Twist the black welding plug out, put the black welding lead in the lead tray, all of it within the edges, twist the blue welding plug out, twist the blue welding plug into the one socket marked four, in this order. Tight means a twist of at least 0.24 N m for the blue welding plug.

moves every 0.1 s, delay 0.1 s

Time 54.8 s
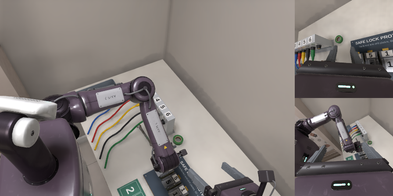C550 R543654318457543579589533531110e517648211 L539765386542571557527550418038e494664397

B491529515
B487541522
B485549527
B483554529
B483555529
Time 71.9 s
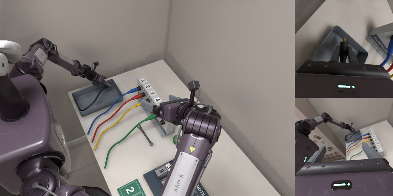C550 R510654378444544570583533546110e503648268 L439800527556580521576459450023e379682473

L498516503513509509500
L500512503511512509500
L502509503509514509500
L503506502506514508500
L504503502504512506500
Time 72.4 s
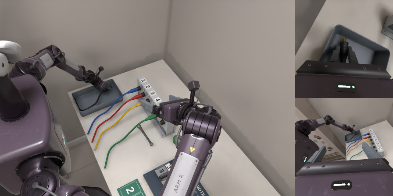C550 R510654378444544570583533546110e503648268 L439810530548583530570485431023e387689470

L502500501503508505500
L501499500502505503500
L501499499501503501500
hold
hold
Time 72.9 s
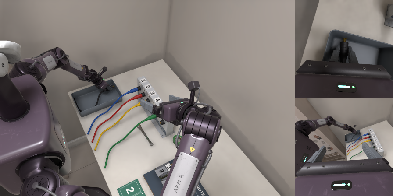C550 R509654378444544570583533546110e503648268 L440811531545585527561493421023e390691469

hold
hold
L499498498500500500517
hold
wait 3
L500499499
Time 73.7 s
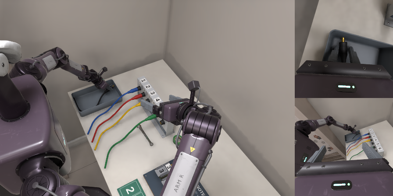C550 R510654378444544570583533546110e503648268 L440811531546585527561493421030e390691469

L500496499
L500492498
L500483499
L500473499501501500500
L500463499502502500500
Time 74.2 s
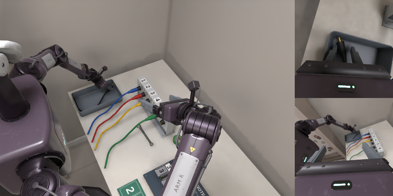C550 R510654378444544570583533546110e503648268 L441809531545585527561493421040e388687471

L502454498504504500500
L505449495505506501500
L509448491507508502500
L516453485510508503500
L523462478511506505500
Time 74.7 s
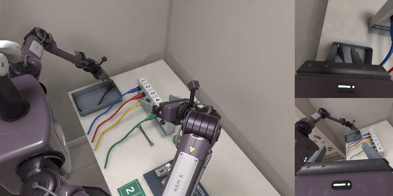C550 R509654378444544570583533546110e503648268 L442786530547583530555499416040e373667475

L530472470512504506500
L537481463514502507500
L539488460515501507497
L539493460514500507500
L536500465513499507500
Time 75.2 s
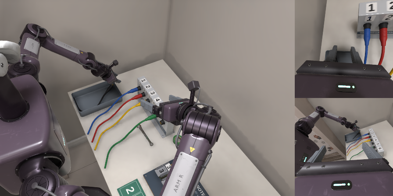C550 R510654378444544570583533546110e503648268 L460770513540579547545528415040e374664476

L532509472511500506500
L526516480508500504500
L520521487506500503500
L514519492504500502500e534514492
L508513496503500501500
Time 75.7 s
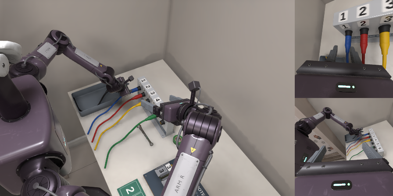C550 R510654378444544570583533546110e503648268 L477776500532572562542548423037e397673475

L504506498
L500502498
hold
hold
hold
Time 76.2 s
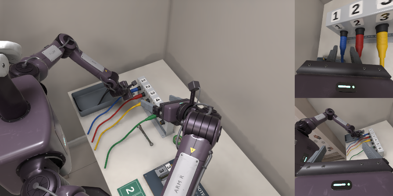C550 R510654378444544570583533546110e503648268 L480780498531571563541550424037e403675474

hold
hold
L499500501
hold
L499499500
hold
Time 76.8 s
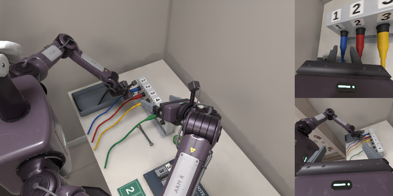C550 R510654378444544570583533546110e503648268 L480780499531571563541550424037e403675474

hold
L502505504
L504511510
L505515514
L507515515
L504512512
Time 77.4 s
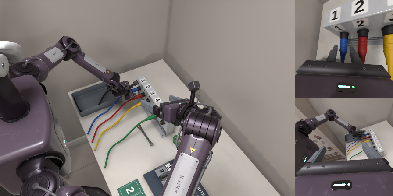C550 R510654378444544570583533546110e503648268 L482785503531571563541550424037e406677472

L502507507500500500463
L500503503
hold
hold
hold
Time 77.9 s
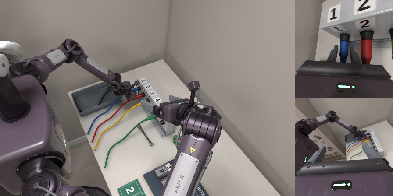C550 R510654378444544570583533546110e503648268 L484789507531571563541550424027e409680471

hold
L499499500499500499500
L500499499494500496500
L500500499487500493500
L500500499481500490500
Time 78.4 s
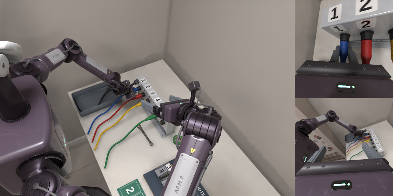C550 R510654378444544570583533546110e503648268 L484789507532573561542546422023e408680471

L500500498478500488500
L500500498477499488500
L500499498477499488500
L500499498478500488500
L500499498479500489500
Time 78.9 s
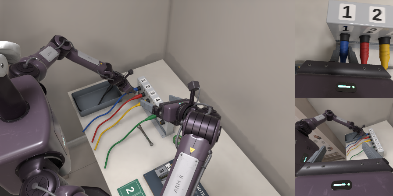C550 R509654378444544570583533546110e503648268 L484789506551582525547497412023e397678474

L500499498482500491500
L500498499486500493511
L500499499492500496500
hold
hold
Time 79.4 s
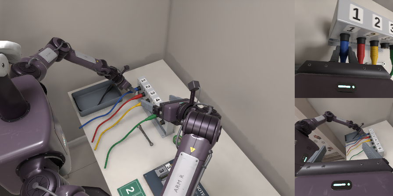C550 R510654378444544570583533546110e503648268 L484789506563578504545469416023e394680473

hold
hold
L499499499502500501500
L499499499510499505500
L499499500520499510500
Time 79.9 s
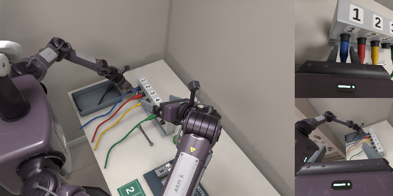C550 R510654378444544570583533546110e503648268 L484789506561579507546472415034e394680473

L498499500528500515500
L498498500533500517500e524496497
L499498501534500518500
L499498501533500518500
L498498501529500515500
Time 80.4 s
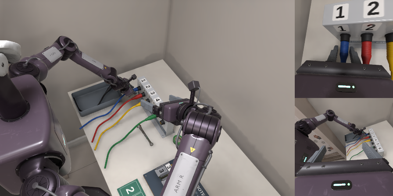C550 R510654378444544570583533546110e503648268 L484789507537577552545534417034e403678473

L498498500523500512466
R497499499 L499498500513500506500
hold
hold
hold
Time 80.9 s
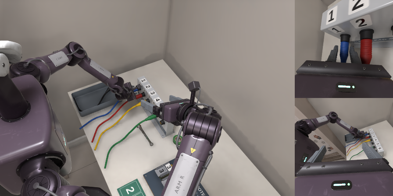C550 R510654378444544570583533546110e503648268 L484788508527564572538562431030e413682468

L498499500
L498499499499499500500
L499499499493499497500
L499500499485500492500
L498500498479500489500
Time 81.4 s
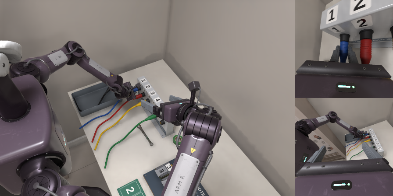C550 R510654378444543570583533546110e503648268 L484789507529569567540554426023e412681469

L497500497477500488500
L497500496476500488500
L496500496475500487500
L495500495475500487500
L494499494475500488500
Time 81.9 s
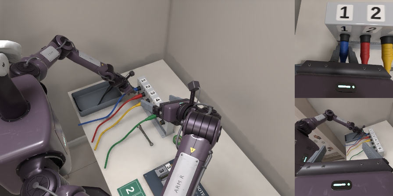C550 R510654378444544570583533546110e503648268 L484789506548582531547506412023e398677474

L494499494475500488500
L494499494475500488500
L494499494475500488500
L494499494476500488500
L494498494480500490500
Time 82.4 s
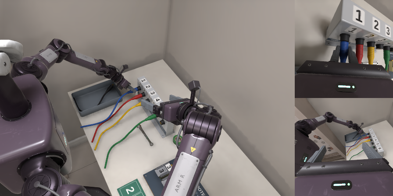C550 R510654378444544570583533546110e503648267 L484789506567574497543458420023e393682473

L494498494485500492500
L494499494491500496500
L493499495
L496499497499500500500
hold
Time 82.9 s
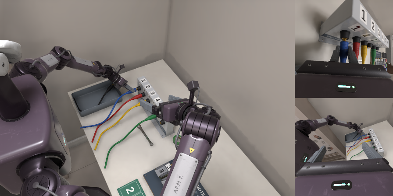C550 R509654378444544570583533546110e503648267 L482788504575563481536436432023e394690469

hold
hold
hold
L500499499
L501499498
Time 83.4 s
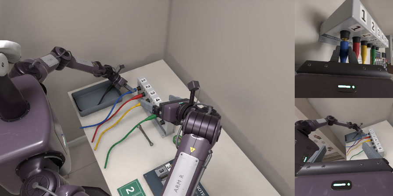C550 R509654378444544570583533546110e503648268 L483789504576562481536436432023e395690469

hold
hold
L498499497
L495498495
L491493492501500501500
